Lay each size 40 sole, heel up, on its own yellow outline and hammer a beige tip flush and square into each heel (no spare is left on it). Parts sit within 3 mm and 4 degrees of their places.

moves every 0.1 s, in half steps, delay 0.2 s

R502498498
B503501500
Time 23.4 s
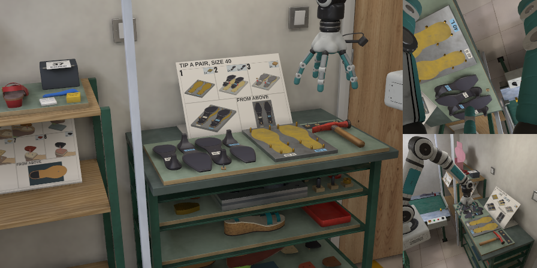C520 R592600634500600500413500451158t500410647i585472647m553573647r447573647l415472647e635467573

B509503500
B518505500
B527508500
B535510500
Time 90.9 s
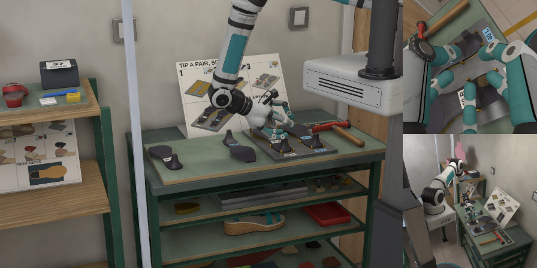C520 R564640648584550522453587485047t500469647i529491647m518525647r482525647l471491647e547516616

R504518501
R502510498
hold
hold
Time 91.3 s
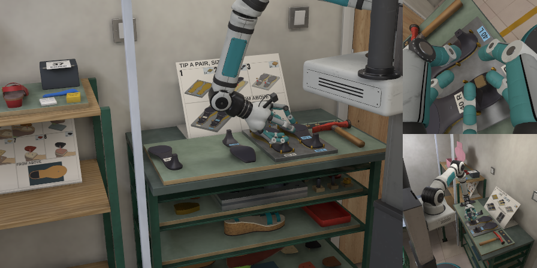C520 R564644649585550516452587488047t500469647i529491647m518525647r482525647l471491647e547520618

hold
Rt500502500i498501500m499499500r502498500l502501500
Rt500506500i495502500m497496500r504495500l505502500
Rt500509500i495502500m495493500l506502500
Rt500505500i494502500m497496500r504495500l505501500
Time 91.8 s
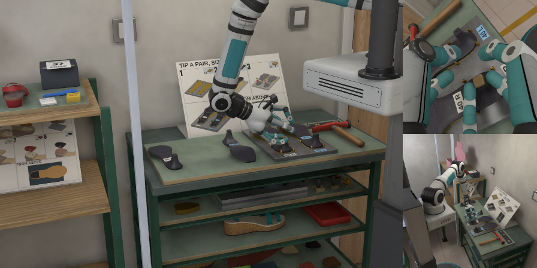C520 R564644648585550516452587488043t500471647i527491647m517524647r483523647l473491647e547520618

Rt500505500i494502500m497496500r504495500l506501500
Rt500501499i498500499m499498499r502498499l502500499
Rt500504498i495501497m496495497r504495496l505502497
Ri496501497l504502497
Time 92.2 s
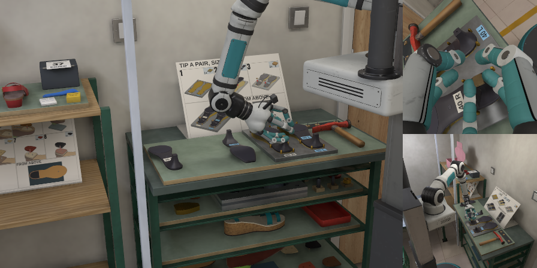C520 R564644648585550516452587488031t500478647i521493647m515520647r486519648l478493647e547520618

Rt500504499i496501498m495496498r504496497l504502498
hold
Rr504498499
Rl501500500
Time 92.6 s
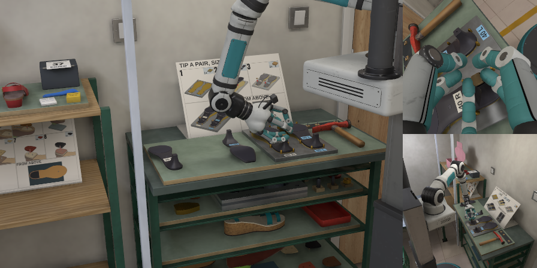C520 R564644648585550516452587488024t500482645i517494644m514516645r486515645l483495644e547520618

hold
hold
hold
hold
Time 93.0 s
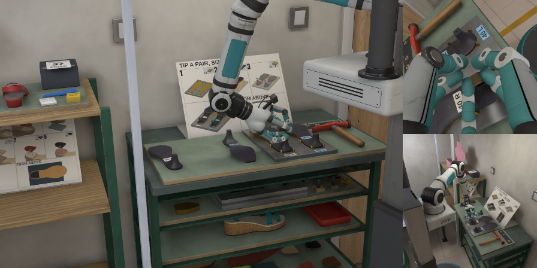C520 R564644648585550516452587488023t500483645i516494644m514515645r486515645l484495644e547520618

R502498500500494500500
R500498500498490498500
R500498500496488497500
R500498500496488497500
hold
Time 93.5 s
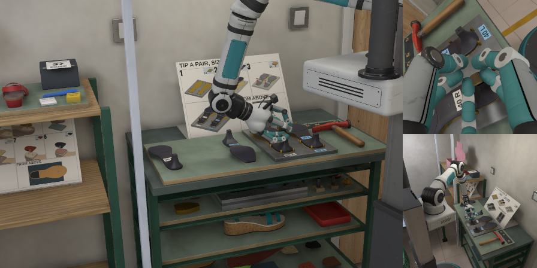C520 R564644649585549522454587483023t500483645i516494644m514515645r486515645l484495644e546520616

hold
hold
R502504498t500498500i501500500m497500499r503500499l499500500
R502508498t500494501i506498501m500504500r500504500l494498501
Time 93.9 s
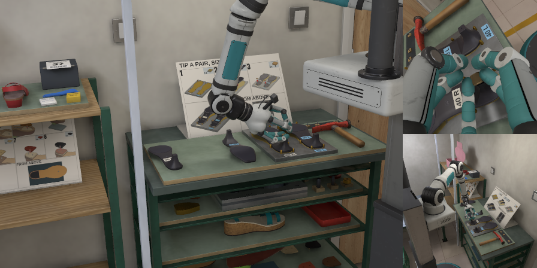C520 R564644649584548523455587482023t500483645i516494644m514515645r486514645l484495644e546520616

Rt500489502i511497503m503508501r497509501l489496503
Rt500489501i511496502m504509501r496510501l488496502
Rt500493501i508498502m504508501r496509501
R504494501m502504501r498504501
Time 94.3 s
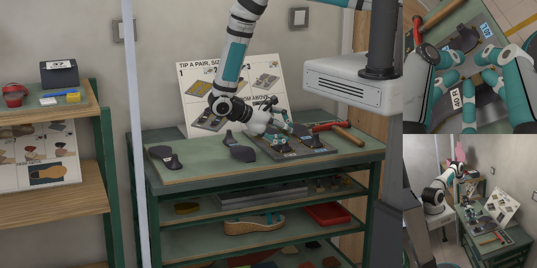C520 R564645649584548523455587482039t500472646i525492646m516521646r484522646l475492646e546521616

R504492501t500499500
R502492498
R502488498r500499500
R502484498
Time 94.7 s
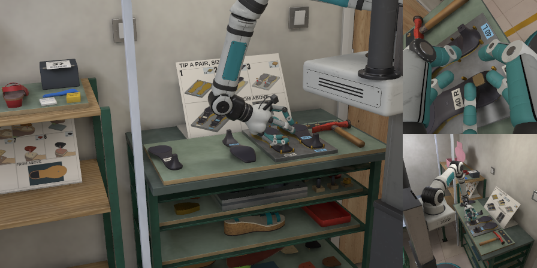C520 R564644649584549523455587482047t500469646i529491647m519525647r482526647l471490646e546520616

R504480499
R504478499
R502484500
hold
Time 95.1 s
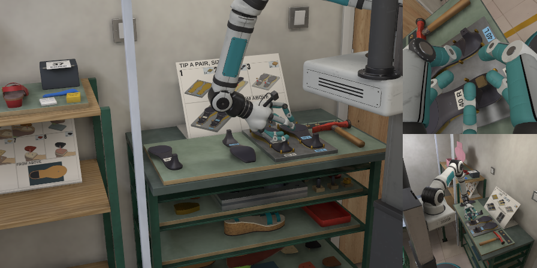C520 R564641649584549523455587482046t500469646i529491647m519525647r482525647l470490646e547516615

hold
R514490515499500508500
R526482533497500516500
R543474555494500523500
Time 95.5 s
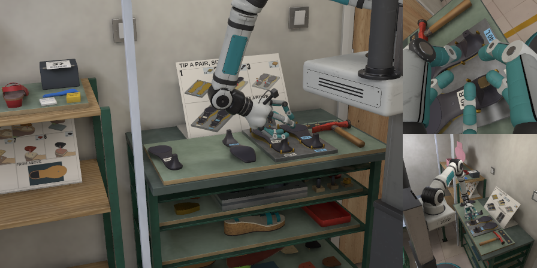C520 R564640650583550523453586482046t500469646i529491647m519525647r482525647l470490646e548514616

R553472569491500529500
R561474580492500535500
R564480585491498537500
R565488587491498539500
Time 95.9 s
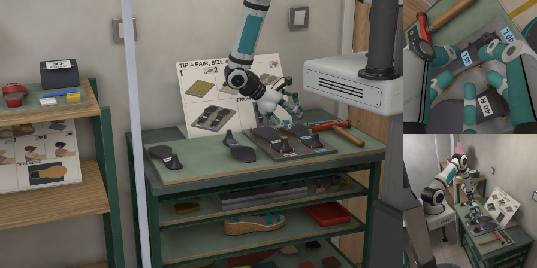C520 R574635664571568519436574477046t500469646i529491647m518526647r482525647l470490646e562500625

R565498587489498539500
R565504587489500537500
R565508587491500537500
R565512587491498537500
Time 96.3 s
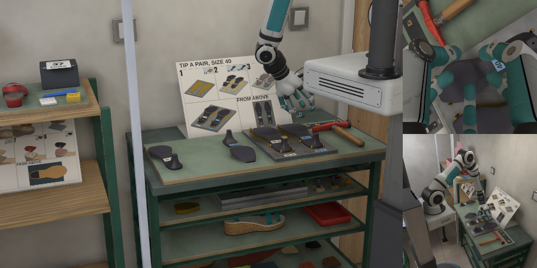C520 R589635685546588512417548471046t500469646i529491647m518525647r482525647l470490646e583491635

R566518585491498537500
R564528585491500537500
R562534583491500537500
R558540574492498533500
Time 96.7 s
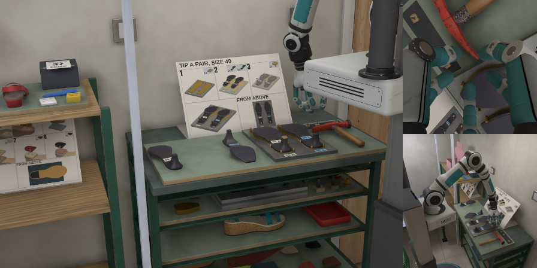C520 R600640702524597506408524468046t500469646i529491647m518525647r482525647l470490646e601493645

R549540564495498528500
R536532547496498522500
R525520531497498516500
R512510514
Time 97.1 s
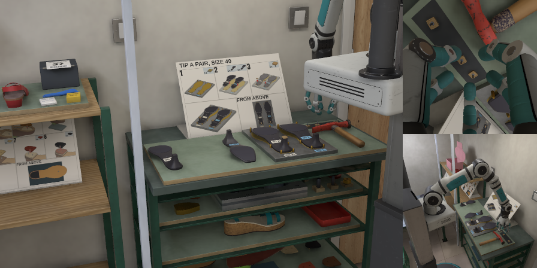C520 R610648716503600500406503467046t500469646i529491647m518525647r482525647l470490646e614504654

hold
hold
hold
hold
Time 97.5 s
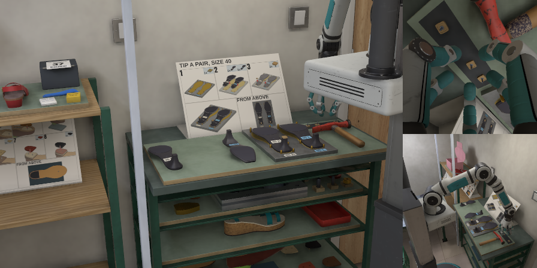C520 R611650718500600500406500467046t500469646i529491647m518525647r482525647l470490646e616506656

hold
hold
R498498498
hold
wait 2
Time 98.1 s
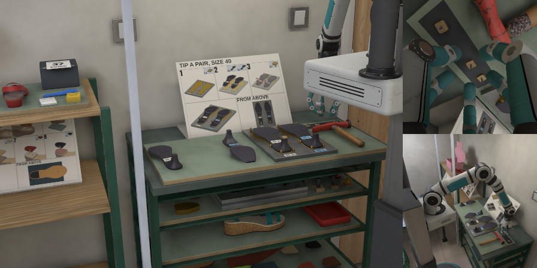C520 R611650718500600500406500467046t500469646i529491647m518525647r482525647l470490646e616506656

R496512509500502500500
R491528519
R494540513
R497542504
R500534498
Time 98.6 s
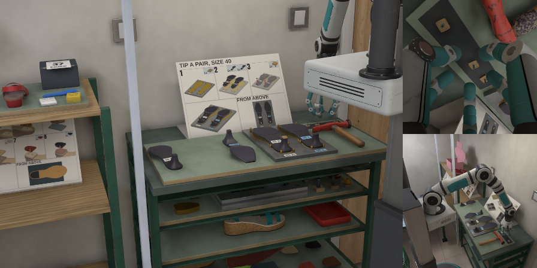C520 R609654720500600500405500467046t500469646i529491647m518525647r482525647l470490646e615512658

R500524498
R502512498
hold
hold
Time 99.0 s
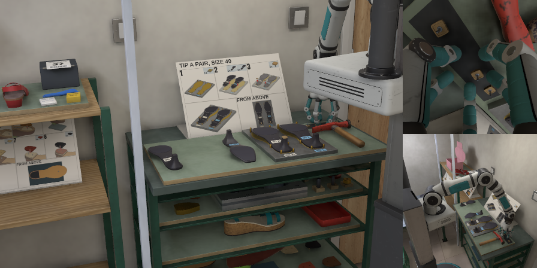C520 R609661721500600500405500467046t500469646i529491647m518525647r482525647l470490646e615517660

hold
Rt500503501i496501500m497496500r502497500l502501501
Rt500507501i493502500m495493500r505494500l506502501
Rt500507500i494502500m496495500r503496500l509503500
Rt500506499i494502499m496495499r504495499l506502499
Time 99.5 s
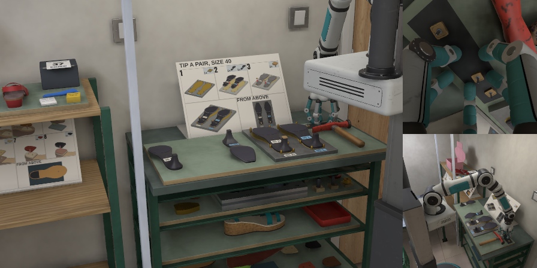C520 R610661721500600500405500467043t500471647i528491647m517524647r483524647l471491647e615517660

Rt500505499i495501499m497496499r503495499l506502499
Rt500504499i496501498m497496498r503496498l504501498
Rt500501500i499500500m499499500r501500500l501500500
Rm499499500r501500500
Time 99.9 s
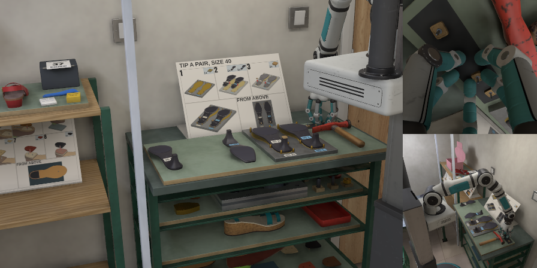C520 R610661721500600500405500467027t500479646i520493646m513518646r487517646l479493646e615517660

Rt500502499i498501499m498498499r502498499l502501499
Rt500502499i497501499
hold
hold
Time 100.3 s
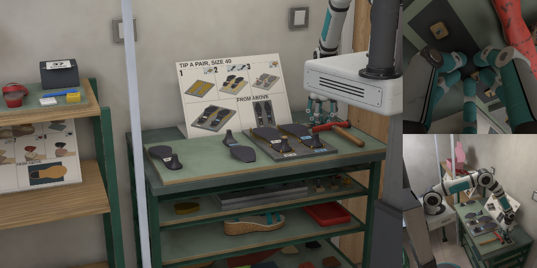C520 R610661721500600500405500467024t500481646i519494646m512516646r487516646l481494645e615517660

Rm498499499
R500486498
R500462498
R489440492504496499500
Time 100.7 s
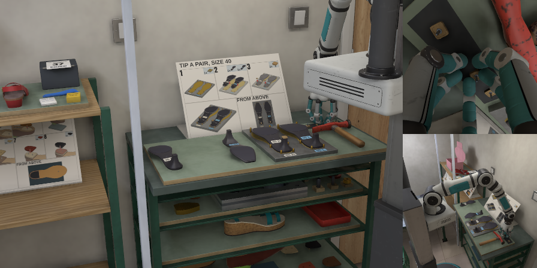C520 R610661721500600500405500467023t500481645i517494645m512515646r487516646l482494645e615516659

R467428480511490494500
R447440468516484489500
R433468463519480487500
R430490461521478487500
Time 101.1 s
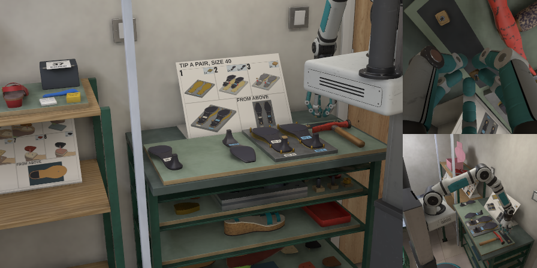C520 R605649718503600506407505463023t500481645i517494645m512515646r487516646l482494645e610503653

R435498464521480487500
R445496470518484489500
R452496473516484491500
R454496473514484492500
